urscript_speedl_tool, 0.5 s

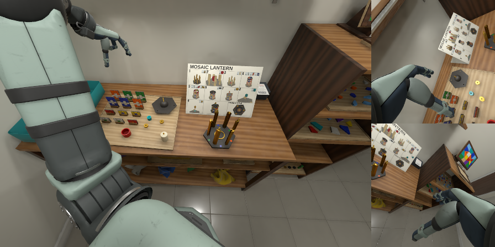R 402 263 84, 0 100 1, 54 -1 84, 81, tips 13 -10 103, 18 89 104, 3 90 105, -11 90 102. L -249 258 501, 0 100 0, -54 0 -84, 81, tips 13 11 103, 20 -89 104, 5 -89 105, -9 -34 56. Base. Head 33 52. Camera 685, 0 79 61, 100 0 0

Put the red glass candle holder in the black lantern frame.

speedl(in_tool([0.000, 0.000, 0.000, 0.00, 0.00, 0.00]), a=5) # right
rq_move(0) # right
set_thumb([0.000, 0.000, 0.000]) # right
set_index([0.000, 0.000, 0.000]) # right
set_middle([0.000, 0.000, 0.000]) # right
set_ring([0.000, 0.000, 0.000]) # right
speedl(in_tool([-0.019, 0.046, 0.006, -0.12, -0.05, 0.02]), a=5) # left
rq_move(16) # left
set_thumb([0.000, -0.011, 0.002]) # left
set_index([0.000, 0.016, 0.002]) # left
set_middle([0.001, 0.014, 0.000]) # left
set_ring([0.000, 0.000, 0.000]) # left
set_base([0.000, 0.000, 0.000])
set_head([0.00, 0.00])
